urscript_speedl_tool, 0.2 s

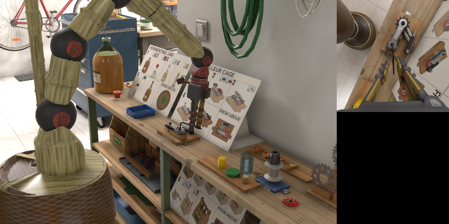R 93 624 1542, -10 99 6, 48 0 88, 24. Base. Camera 708, 0 35 94, 100 1 0

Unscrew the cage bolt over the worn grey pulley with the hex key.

speedl(in_tool([0.001, 0.000, -0.002, 0.05, -0.02, 0.01]), a=5)
rq_move(209)
set_base([0.000, 0.000, 0.00])
